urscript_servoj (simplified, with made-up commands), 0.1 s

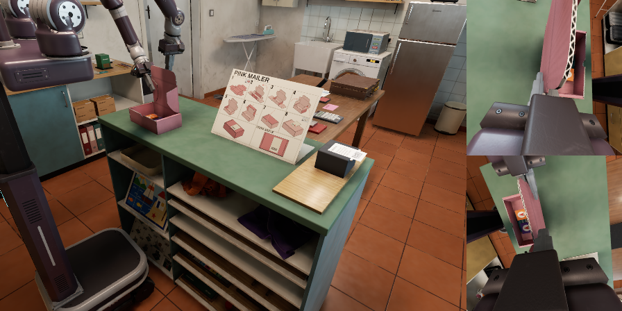R joints -14 35 34 67 23 43 -95, 508 -16 252, -2 27 -96, 100 3 -1, 0. L joints 5 53 35 71 64 45 -149, 482 82 142, 2 -64 -77, -100 -3 0, 8. Torso joints 944. Base. Camera -202 -1117 551, 63 60 -50, 71 -71 4
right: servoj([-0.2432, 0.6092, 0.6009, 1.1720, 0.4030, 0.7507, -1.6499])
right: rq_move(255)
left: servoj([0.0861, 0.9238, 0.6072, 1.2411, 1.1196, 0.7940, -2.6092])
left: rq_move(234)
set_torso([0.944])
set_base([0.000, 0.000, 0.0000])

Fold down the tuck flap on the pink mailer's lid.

right: servoj([-0.3257, 0.6198, 0.5968, 1.1646, 0.4145, 0.7253, -1.5803])
right: rq_move(213)
left: servoj([0.0858, 0.9220, 0.6073, 1.2424, 1.1188, 0.7925, -2.6090])
left: rq_move(254)
